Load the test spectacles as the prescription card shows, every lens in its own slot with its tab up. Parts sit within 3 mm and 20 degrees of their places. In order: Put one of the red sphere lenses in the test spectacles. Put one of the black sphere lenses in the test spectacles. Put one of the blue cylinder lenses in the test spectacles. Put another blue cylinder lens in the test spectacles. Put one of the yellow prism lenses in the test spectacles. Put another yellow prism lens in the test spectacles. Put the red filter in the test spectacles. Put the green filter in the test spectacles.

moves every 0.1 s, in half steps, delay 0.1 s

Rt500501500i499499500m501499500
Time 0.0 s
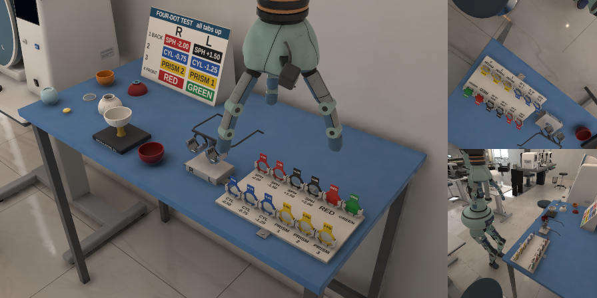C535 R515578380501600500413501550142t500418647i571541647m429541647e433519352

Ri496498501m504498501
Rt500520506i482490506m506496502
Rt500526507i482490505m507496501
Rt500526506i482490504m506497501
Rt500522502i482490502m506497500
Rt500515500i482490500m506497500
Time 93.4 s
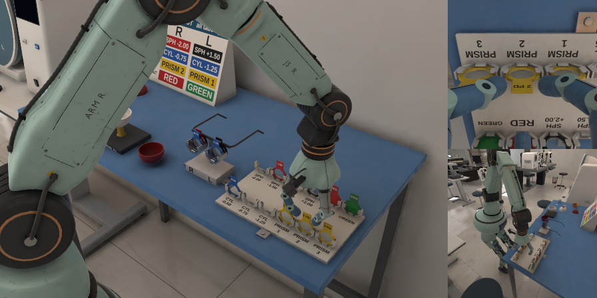C535 R540656422500600500466500594053t500475647i522513647m453527647e480535399

hold
Rt500508500i493496500
hold
Rt500506500
hold
Rt500502499i496497499
Rt500503499i495496499
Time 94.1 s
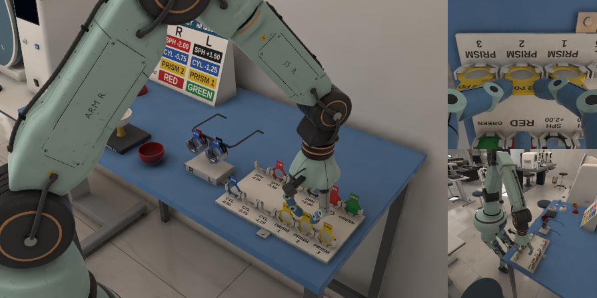C535 R540656422500600500466500594045t500482647i516510647m453527647e480535399

Rt500504498i495495498
Rt500505498i495494497
Ri495494496
Rt500505498i495493495
hold
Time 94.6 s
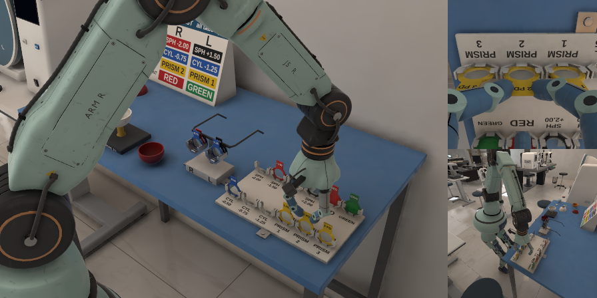C535 R540656422500600500466500594044t500482647i515509647m453527647e480535399

hold
R500482500
R498462501
R489442509
R476430521
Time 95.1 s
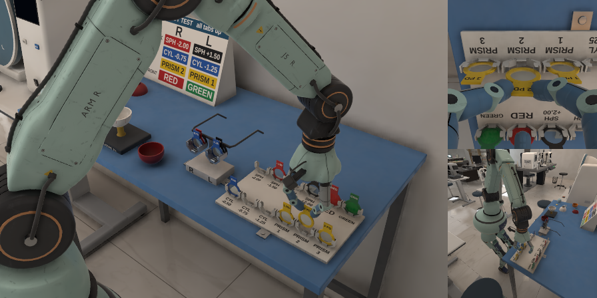C535 R539648423500600500466500594043t500482647i515509646m453527647e476531398

R455432542
R436444558500498500500
R425458568
R422470571
R422480571503498501500
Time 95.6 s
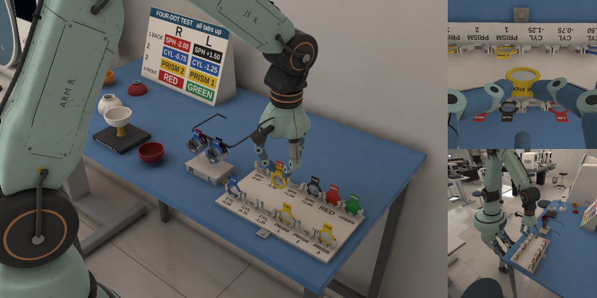C535 R522634438501600500465500594043t500482647i515509646m453527647e461524399

R421486574
R420490576502498499500
R420494576
R420498576
R422504577
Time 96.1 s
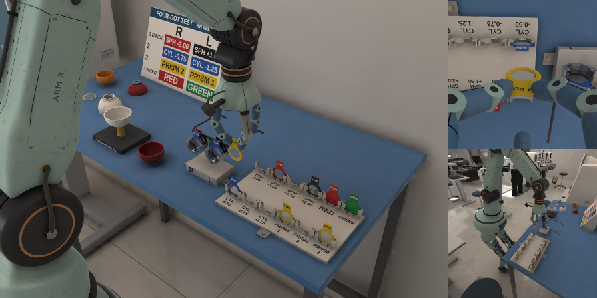C535 R500632459502600501464500593043t500482647i515509646m453527647e452522402

R424508577503498501500
R425512578
R435516572
R451520558
R472520541
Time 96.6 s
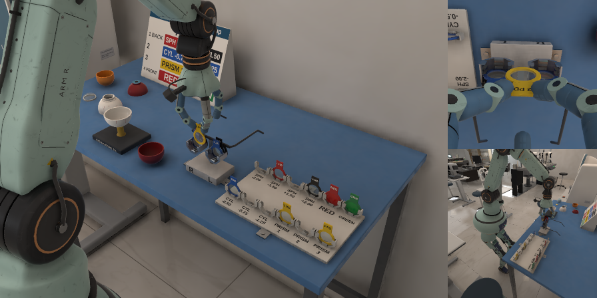C535 R481635478502600502463499593043t500482647i515509646m453527647e449525411

R486518528
R495510513
hold
R502500499
hold
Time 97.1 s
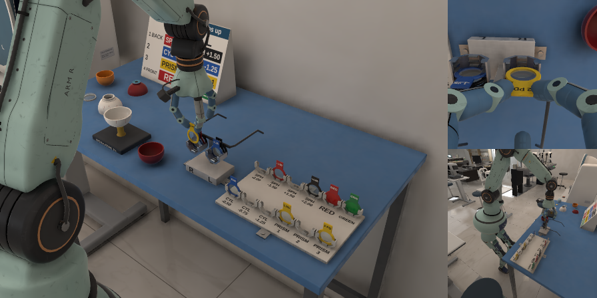C535 R479638482501600502463498593043t500482647i515509646m453527647e449527414

hold
hold
R502502504498500496500
R505506507496500495500
R503512507
R502514504
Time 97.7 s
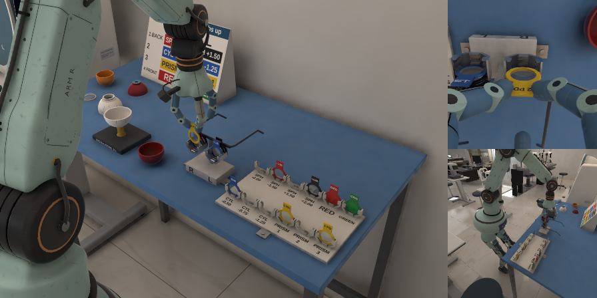C535 R480638482503600501463501593043t500482647i515509646m453527647e449528416

R500514500
R499516498
R500516500
R500516500
R500510500
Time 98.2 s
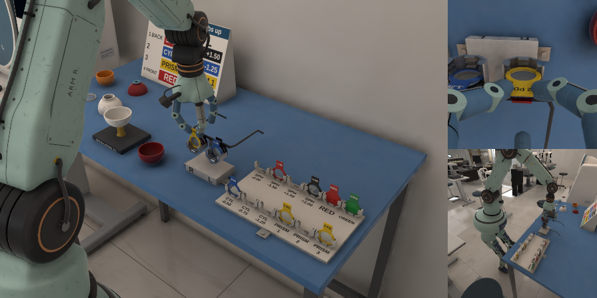C535 R480643483503600501463501593043t500482647i515509646m453527647e450529418

hold
hold
Rt500491500i507504500
Rt500488499i507504499
Rt500489498i507504498
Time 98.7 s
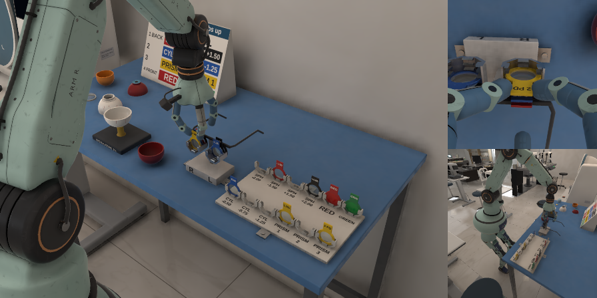C535 R480644483503600501463501593051t500476646i519511645m453527647e450529418

Rt500494500i505503500
Rt500501501i502501502
Rt500504501i500500502
Rt500505501
Rt500503500
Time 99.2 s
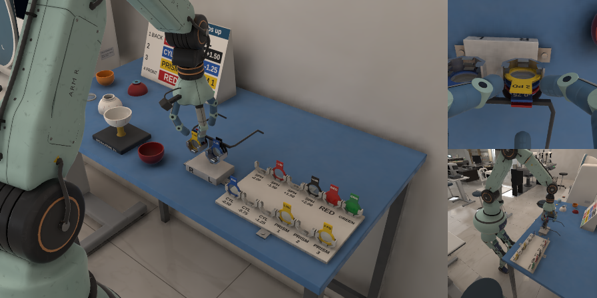C535 R480644483503600501463501593055t500474647i522513646m453527647e450529418

hold
hold
R500488500
R503476497
R516468482
R533466466
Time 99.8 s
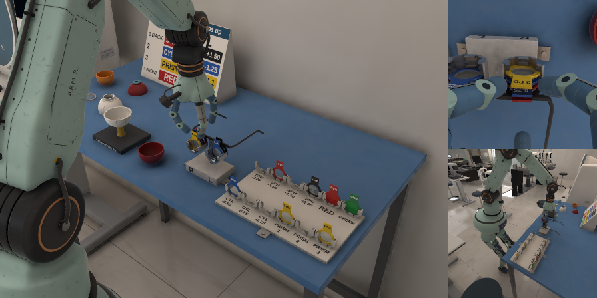C535 R481640482503600501463501593053t500475646i522513646m453527647e450527415

R551478447500502500500
R564492431
R570502426499502503500
R568508427
R570512426
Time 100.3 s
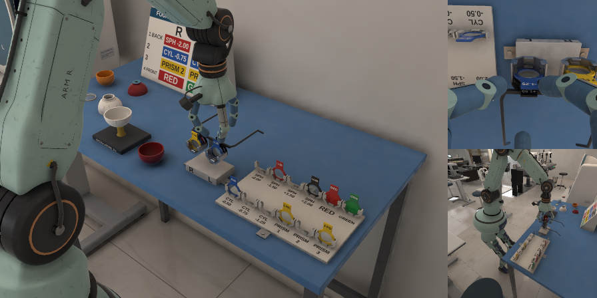C535 R497637466502600501464500593053t500475646i522513646m453527647e454524407

R568516427498500501500
R568518427499502503500
R569522428
R567524429
R565526430498500501500
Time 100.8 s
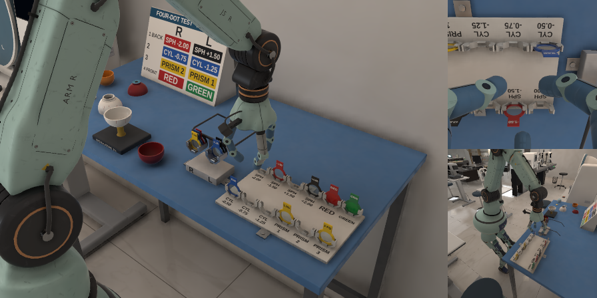C535 R516642446500600501465499594053t500475646i522513646m453527647e463526403

R561530434
R555532441500502500500
R540532456
R527530471
R511528486
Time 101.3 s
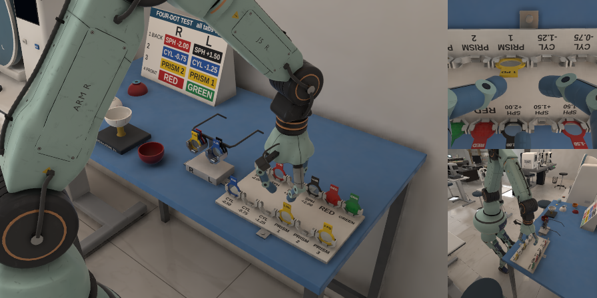C535 R530650430499600501466499594053t500475646i522513646m453527647e473530401

R503526497
R500520500
R498514501
hold
R501502502
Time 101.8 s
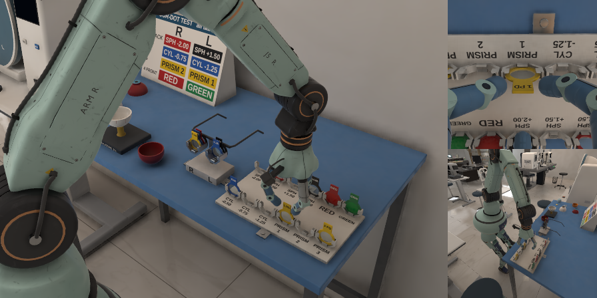C535 R531656429500600500466499594053t500475646i522513646m453527647e475532402

hold
R500500500
Rt500507500i493496500
hold
Rt500506500
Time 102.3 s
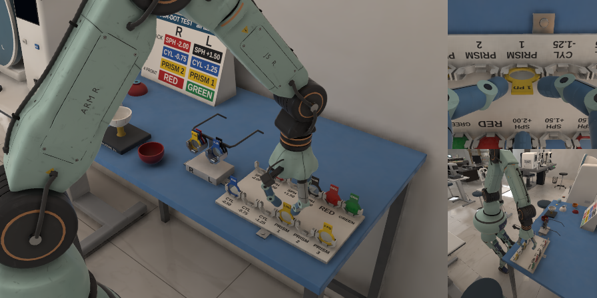C535 R531656429500600500466500594047t500480647i518510646m453527647e475532402

hold
Rt500503500i497497500
Rt500504500i496496500
Rt500504499i496495500
Rt500505498i495494499
Rt500505497i495493497
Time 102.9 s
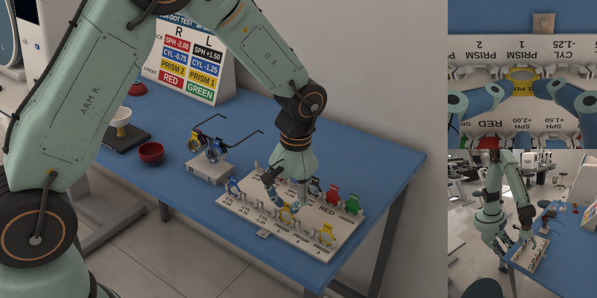C535 R531656429500600500466500594044t500483647i515510648m453527647e475532402

Ri495492495
hold
hold
hold
R500484500
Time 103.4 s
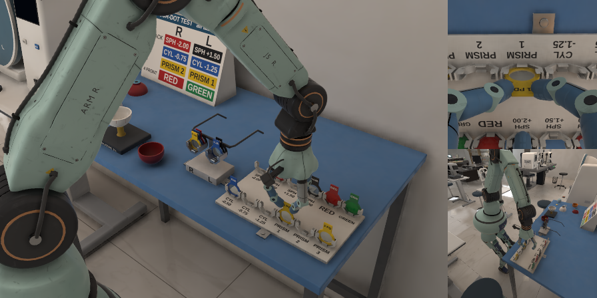C535 R531656429500600500466499594044t500482647i515509647m453527647e475532402

R497466503
R485454515
R467452530
R450456546500498500500
R438462558
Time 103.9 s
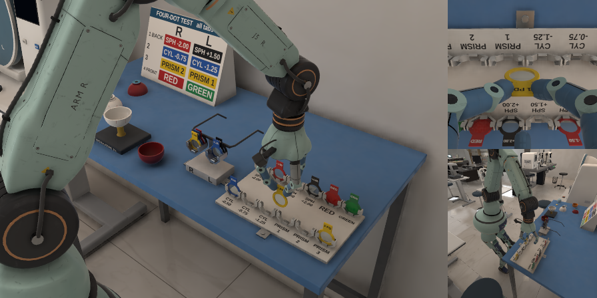C535 R524644436500600501465500594044t500482647i515509647m453527647e466527401

R432468564502498499500
R430474565
R429478568502498499500
R432480569
R433484571
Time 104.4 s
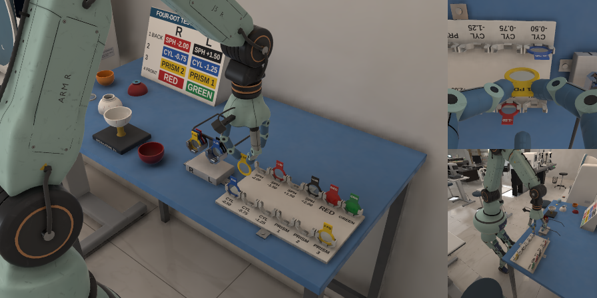C535 R505637454502600501464499593044t500482647i515509647m453527647e455523403

R437488571502498499500
R446496565
R457502556
R476510539
R490512526
